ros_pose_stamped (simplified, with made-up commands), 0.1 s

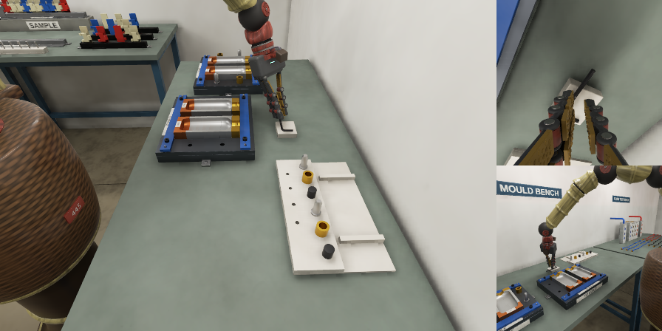R 663 396 60, 32 -19 -93, 75 65 13, 13. Camera 629 -333 481, -7 74 -67, 100 9 -1
pose: {position: {x: 0.6627, y: 0.3959, z: 0.0603}, orientation: {x: 0.420, y: 0.887, z: -0.016, w: 0.191}}
gripper: {position: 0.0130}

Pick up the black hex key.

pose: {position: {x: 0.6527, y: 0.4114, z: 0.0622}, orientation: {x: 0.566, y: 0.787, z: 0.040, w: 0.243}}
gripper: {position: 0.0125}
